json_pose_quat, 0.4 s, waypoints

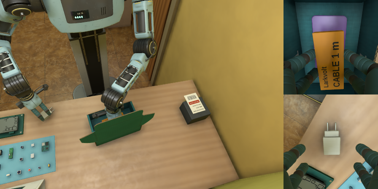R 277 -343 78, 0 0 -100, 90 43 0, 82, tips 19 -49 131, 19 49 131, -19 49 131, -19 -49 131. L 455 -28 70, 0 0 -100, -100 2 0, 40, tips 19 26 131, 19 -30 131, -19 -27 131, -19 29 131. Base. Camera 791 -126 915, -43 29 -86, 40 91 11
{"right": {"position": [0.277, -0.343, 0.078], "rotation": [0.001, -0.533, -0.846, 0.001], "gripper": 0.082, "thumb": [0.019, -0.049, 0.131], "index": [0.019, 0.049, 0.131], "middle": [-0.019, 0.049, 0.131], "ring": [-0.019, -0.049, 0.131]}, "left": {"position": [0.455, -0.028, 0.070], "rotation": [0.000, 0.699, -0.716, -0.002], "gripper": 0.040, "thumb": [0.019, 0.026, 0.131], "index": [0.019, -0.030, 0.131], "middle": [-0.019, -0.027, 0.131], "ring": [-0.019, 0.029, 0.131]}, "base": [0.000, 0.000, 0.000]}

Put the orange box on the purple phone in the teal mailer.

{"right": {"position": [0.277, -0.342, 0.078], "index": [0.019, 0.050, 0.131], "middle": [-0.019, 0.050, 0.131]}, "left": {"position": [0.454, -0.028, 0.029], "rotation": [-0.001, 0.693, -0.721, -0.002], "gripper": 0.026, "thumb": [0.019, 0.017, 0.129], "index": [0.019, -0.017, 0.128], "middle": [-0.019, -0.012, 0.127], "ring": [-0.019, 0.016, 0.128]}}
